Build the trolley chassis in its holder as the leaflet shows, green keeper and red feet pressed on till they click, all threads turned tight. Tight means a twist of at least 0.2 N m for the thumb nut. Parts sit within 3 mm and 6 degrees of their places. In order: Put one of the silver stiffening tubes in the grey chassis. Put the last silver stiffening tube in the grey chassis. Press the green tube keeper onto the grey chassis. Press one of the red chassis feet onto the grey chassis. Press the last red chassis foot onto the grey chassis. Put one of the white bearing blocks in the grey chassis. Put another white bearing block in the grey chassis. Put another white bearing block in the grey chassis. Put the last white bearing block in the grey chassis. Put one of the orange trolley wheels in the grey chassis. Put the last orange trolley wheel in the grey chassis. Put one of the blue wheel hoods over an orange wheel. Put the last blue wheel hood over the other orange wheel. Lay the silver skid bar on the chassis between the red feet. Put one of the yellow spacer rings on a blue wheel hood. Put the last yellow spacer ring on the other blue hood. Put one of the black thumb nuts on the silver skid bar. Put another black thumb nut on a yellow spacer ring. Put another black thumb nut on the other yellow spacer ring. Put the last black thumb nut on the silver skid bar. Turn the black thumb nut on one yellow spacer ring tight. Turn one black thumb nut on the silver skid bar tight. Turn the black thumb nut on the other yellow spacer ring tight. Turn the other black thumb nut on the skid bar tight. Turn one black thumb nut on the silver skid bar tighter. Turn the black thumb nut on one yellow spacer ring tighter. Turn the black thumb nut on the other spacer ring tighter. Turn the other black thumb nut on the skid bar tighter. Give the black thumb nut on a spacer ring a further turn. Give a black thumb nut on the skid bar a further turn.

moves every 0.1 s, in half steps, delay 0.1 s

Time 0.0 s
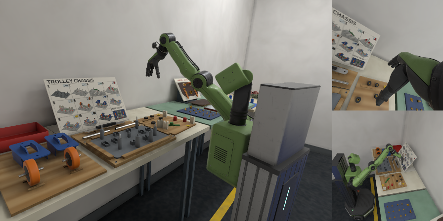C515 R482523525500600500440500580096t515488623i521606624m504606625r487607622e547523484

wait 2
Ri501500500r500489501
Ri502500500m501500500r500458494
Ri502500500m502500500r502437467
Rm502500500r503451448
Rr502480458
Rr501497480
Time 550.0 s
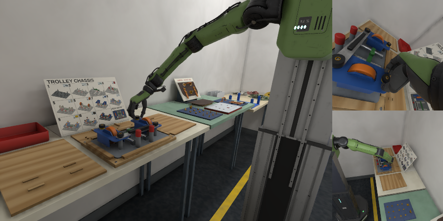C515 R466575487493600501420495440030t515524624i524568626m506569625r490540566e535475502

Rt500504500i500494500m500495500
Rt500504500i500493499m500495500
Ri500499499m500499500
Rt500506498i499495498m500497498
Rt501518494i498490497m500491496r500500498
Rt503528489i498484495m499486494r500500497
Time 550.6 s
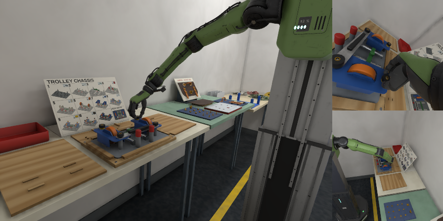C515 R465575487493600501420495440020t515528624i524563625m506565625r490540566e535475502

Rt503530488i497483494m499485493r500500497
R500500500500502500500i497483494m499484493r500500497
R498500501499510498500r500500497
R498500501501518496500i497483494r500500497
R498500501500524494500t504530488m500486494r500500497
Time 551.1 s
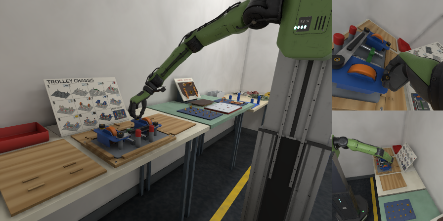C515 R466575487495600501416496446017t514530624i524561625m505563625r490540560e535474502

R496500501500528492500
R497500503500530494500t506530488r500501498
R497500503500530494500
R499500502499532496500
R499500502499532498500t508531487r500501499
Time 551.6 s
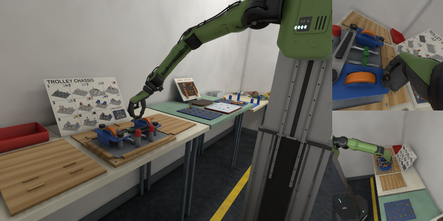C515 R465575487501600501405501468017t512529624i524561625m506563625r490541557e533470501

R499500502500532500500
R499500504501532502500
R499500504499532502500t510531487r499501499
R501500504497532505500
R501500504497528505500
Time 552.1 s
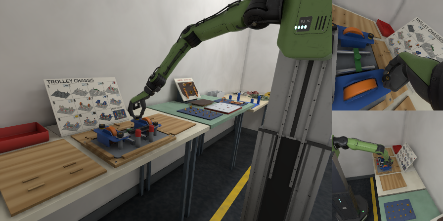C515 R465575487499600499400499497017t512529624i524560625m506563625r490543556e532468501

R501500504497524505500
R501500504497520505500
R501500504497516503500t512531487m499485493
R501500504499510502500
hold
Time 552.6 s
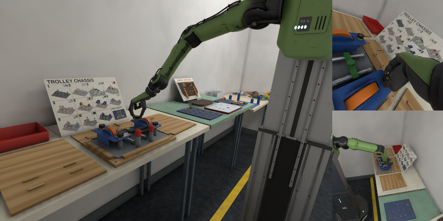C515 R465575487495600497401495515017t512530624i524561625m505563625r489543556e532469501

hold
Rt510524491i497488495m500489495
Rt503508498i499496499m500496499
R501498502500500500500t500499500i500501500m500501500
Rt500498500i500502500m500502500
R501500502t500497500i500503500m500503500
R501500502500496500500t501497500i500503500m500504500
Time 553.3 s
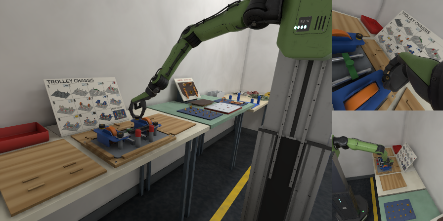C515 R465575487495600498401495515022t511527624i525564626m505565625r489543556e532469501

R499500498503480495500t502494500i499508499m500505500r500498504
R499500496505460490500t503496500i499506499m501504500r500499505
R498500499506442492500i499504500r501499505
R499500498505432496500r501499505
R502498499501434504500t501501500r500499505
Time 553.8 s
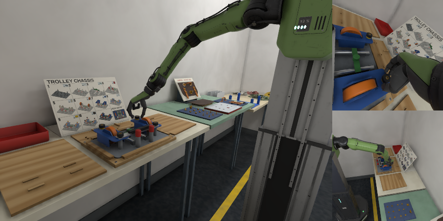C515 R465575487501600501403501474034t514522624i524571625m506571625r490541562e532470501

R504498501500442508500t501501501r500499504
R504500501501456510500
R502500501501468510500
R502500499500484506500
hold
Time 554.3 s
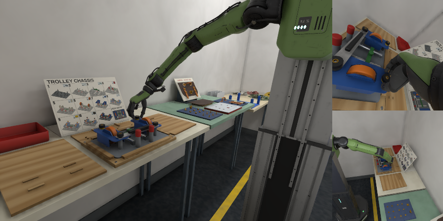C515 R465575487493600501419495441033t515523625i523571625m506571625r490540566e536475502

R500498500500500500500
R500498500
hold
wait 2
Rt500505500i500495500m500496500
Rt500506500m500495500
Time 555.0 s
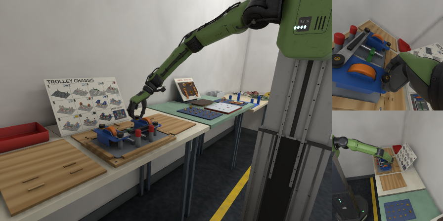C515 R465575487493600501420495441031t515524625i523570626m506570625r490540566e536475502

Ri500494500
Rt500501500i500494500m500495500
Ri500494500m500495500
Ri500499499m500495500
Rt500508498i499496499m500498499
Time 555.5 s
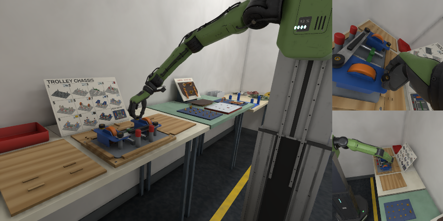C515 R465575487493600501420495441022t515526625i524563626m506564626r490540566e536475502

Rt502521494i499491497m500494497r500500498
Rt502526491i498488496m500491495r500500497
Rt503524492r500500497
Ri498487496m499490496r500500497
R499498498499508498500r500500497
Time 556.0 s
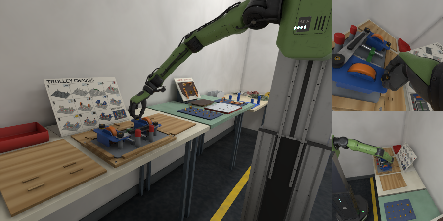C515 R465575487493600501420495441018t515529624i523563625m507563625r490540563e536475502

R499498498498518494500r500500497
R499500498500524492500
R498500499500528492500r500501497
R498500499500530494500t506527490i498486495m500489495
R498500501501532496500t508530488m500487494r500501498
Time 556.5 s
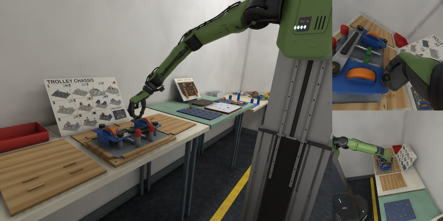C515 R465575487499600501409499458018t511529624i524562625m506563625r490541558e534472502

R498500501501532496500t510533486i497485494m500485493r500501498
R498498501499530498500t511533486
R498498501500530500500t512533486r500501499
R501498502501532502500t513533486r500501499
R501500502499532502500
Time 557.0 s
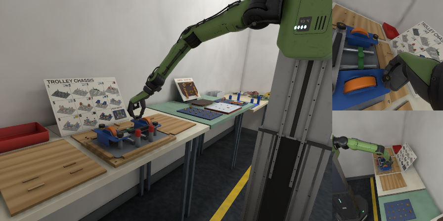C515 R465575487501600500401501485017t511530624i524559625m508564625r490542556e531468501

R501500502497532505500t512532486i497487495m497482492
R501500504495528506500
R501500504497526505500
R501498504497522505500t514532486
R501500504497516505500
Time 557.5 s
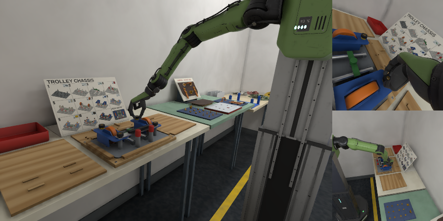C515 R465575486496600498401496512016t511531624i524559624m506565625r490543555e532469501

hold
R501498504
hold
hold
Rt507517495i498494498m500490496
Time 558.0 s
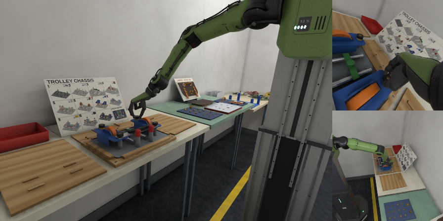C515 R465575486495600497401495515017t513530624i524559625m506566625r490543555e532469501

Rt499500500i500500501m500499500
R501500504500500500500t500499500i500501500m500501500
R501500504t501498500i500502500m499502500
R501500504t501497499i500504499m499503499
R501500502502496499500t501493500i500509500m500507500r500499503
R500500500503480495500t502494500i500509500m501505500r500498506
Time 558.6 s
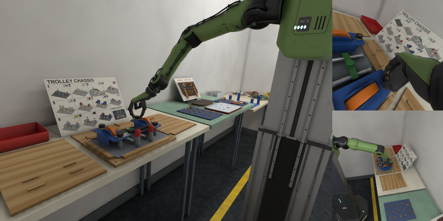C515 R465575487495600498401495514027t513525624i525565625m505570625r490543556e532469501

R499500498505460490500t502497501i499507500m501501500r500498508
R498500499506442492500i499502500
R499500498503432497500r500500504
R502498499501434504500m500499500
R502498501501442510500r500500502
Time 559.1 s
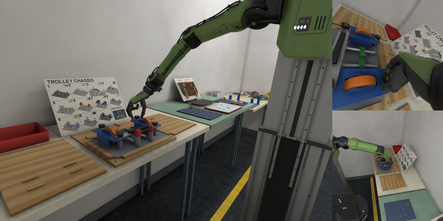C515 R465575487498600501409499458034t514522625i524571625m506571625r490541565e534471502

R504500501501456510500
R504500501500468508500
R502500499502484506500
R500500500501496502500
hold
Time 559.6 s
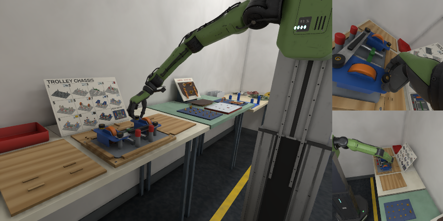C515 R465575487493600501420494440033t514522625i524571625m506571625r490541566e536475502

hold
hold
Rt501506500i500496500m500495500
hold
Rt500506500i500496500m500495500
Rt500505500i500496500m500495500
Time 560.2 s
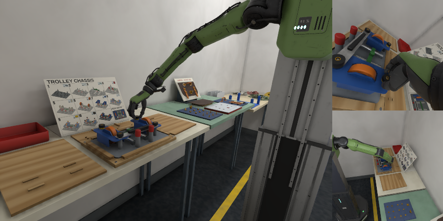C515 R465575487493600501420494441024t515527625i524567625m506566625r490541566e536475502

Rt500500499i500496500m500498500
Ri500496500m500500499
Ri500495500m500500499
Rt500506499i500498500m500496499
Rt501518496i499494498m499491497r500500498
Rt502519495i498493497m499490497r500500497
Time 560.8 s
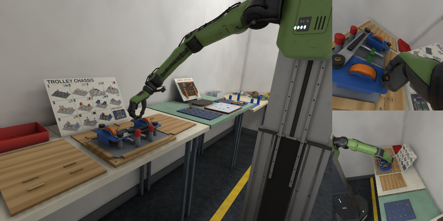C515 R465575487493600501420494441020t515529624i524562625m506565625r490541565e536475502

R500500500500502500500t502521494i498491497m499489496r500500497
R499500498499508498500t502522493i498490497r500500497
R498498499501514496500t503523492i498489496m500488495r500500497
R498498501500516494500t504525491m500487495r500500497
R498500501500518494500t504527489i498488495m500487494r500500497
